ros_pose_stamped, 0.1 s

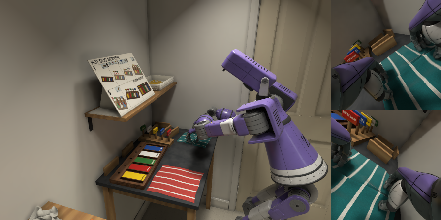R 603 -271 21, -1 0 -100, 99 14 -1, 37, tips 15 21 124, 21 73 126, 4 73 126, -13 73 122. L 559 -118 23, 0 0 -100, -98 -17 0, 35, tips 15 -22 124, 21 -71 125, 4 -74 125, -12 -73 121. Base. Camera -151 1131 792, 58 -74 -34, -79 -61 -2
right_pose: {position: {x: 0.6033, y: -0.2708, z: 0.0209}, orientation: {x: -0.655, y: -0.755, z: 0.005, w: 0.003}}
right_gripper: {position: 0.0372}
right_thumb: {thumb_x: 0.0148, thumb_y: 0.0207, thumb_z: 0.1242}
right_index: {index_x: 0.0210, index_y: 0.0731, index_z: 0.1257}
right_middle: {middle_x: 0.0043, middle_y: 0.0727, middle_z: 0.1257}
right_ring: {ring_x: -0.0125, ring_y: 0.0733, ring_z: 0.1217}
left_pose: {position: {x: 0.5585, y: -0.1179, z: 0.0225}, orientation: {x: -0.766, y: 0.643, z: 0.000, w: 0.002}}
left_gripper: {position: 0.0354}
left_thumb: {thumb_x: 0.0151, thumb_y: -0.0223, thumb_z: 0.1240}
left_index: {index_x: 0.0209, index_y: -0.0711, index_z: 0.1250}
left_middle: {middle_x: 0.0043, middle_y: -0.0745, middle_z: 0.1255}
left_ring: {ring_x: -0.0120, ring_y: -0.0729, ring_z: 0.1215}
base: {forward: 0.0000, left: 0.0000, turn_left: 0.000}

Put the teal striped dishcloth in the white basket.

right_pose: {position: {x: 0.6062, y: -0.2700, z: 0.0178}, orientation: {x: -0.653, y: -0.757, z: 0.003, w: 0.001}}
right_gripper: {position: 0.0376}
right_thumb: {thumb_x: 0.0149, thumb_y: 0.0203, thumb_z: 0.1243}
right_index: {index_x: 0.0209, index_y: 0.0733, index_z: 0.1257}
right_middle: {middle_x: 0.0043, middle_y: 0.0726, middle_z: 0.1257}
right_ring: {ring_x: -0.0125, ring_y: 0.0734, ring_z: 0.1217}
left_pose: {position: {x: 0.5614, y: -0.1164, z: 0.0186}, orientation: {x: -0.769, y: 0.639, z: 0.000, w: 0.002}}
left_gripper: {position: 0.0353}
left_thumb: {thumb_x: 0.0151, thumb_y: -0.0220, thumb_z: 0.1240}
left_index: {index_x: 0.0209, index_y: -0.0722, index_z: 0.1250}
left_middle: {middle_x: 0.0043, middle_y: -0.0733, middle_z: 0.1254}
left_ring: {ring_x: -0.0121, ring_y: -0.0733, ring_z: 0.1215}
base: {forward: -0.0001, left: 0.0000, turn_left: 0.000}
